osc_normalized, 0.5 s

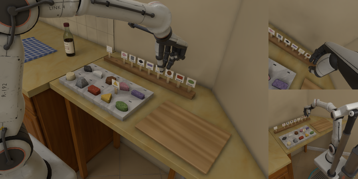R 698 -126 169, 6 1 -100, 100 -3 6, 16, tips 21 48 177, 34 85 178, 9 85 178, -14 57 94, -30 56 85. Base. Camera -27 -471 604, 67 46 -58, 59 -80 4

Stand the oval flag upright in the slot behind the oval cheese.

[0.464, -0.518, -0.090, -0.003, 0.016, -0.006, 0.77, 0.000, 0.000, 0.000, 0.000, 0.000, 0.000, 0.000, 0.000, 0.000, 0.000, 0.000, 0.000, 0.000, 0.000, 0.000, 0.000, 0.000, 0.000]
